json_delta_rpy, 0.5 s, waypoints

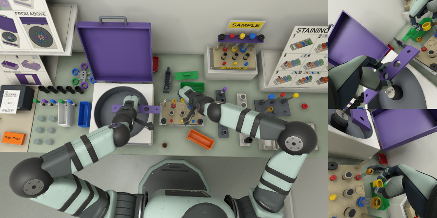R 501 3 142, 3 -3 -100, 80 60 1, 17, tips 13 24 104, 20 55 105, 5 54 105, -8 36 47. L 438 202 203, -1 -1 -100, -100 -2 1, 27, tips 12 -18 105, 19 -58 105, 5 -58 105, -8 -36 46. Base. Camera 228 81 1036, 25 1 -97, 4 -100 0

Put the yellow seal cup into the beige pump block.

{"right": {"position": {"x": 0.1, "y": -0.6, "z": -52.8}, "rotation": {"roll": 0.0, "pitch": 0.6, "yaw": 0.0}, "grip": 0.03, "thumb": {"thumb_x": 0.8, "thumb_y": 11.4, "thumb_z": -3.5}, "index": {"index_x": -0.8, "index_y": -5.8, "index_z": -1.6}, "middle": {"middle_x": -0.1, "middle_y": -5.7, "middle_z": -2.0}, "ring": {"ring_x": 0.0, "ring_y": 0.0, "ring_z": -0.1}}, "left": {"position": {"x": 0.1, "y": -0.3, "z": 0.3}, "rotation": {"roll": 0.1, "pitch": 0.0, "yaw": 0.0}, "grip": 0.15, "thumb": {"thumb_x": 1.1, "thumb_y": -18.0, "thumb_z": -4.1}, "index": {"index_x": -0.7, "index_y": 7.8, "index_z": -2.0}, "middle": {"middle_x": -0.3, "middle_y": 8.8, "middle_z": -3.3}, "ring": {"ring_x": 0.0, "ring_y": 0.0, "ring_z": -0.1}}}
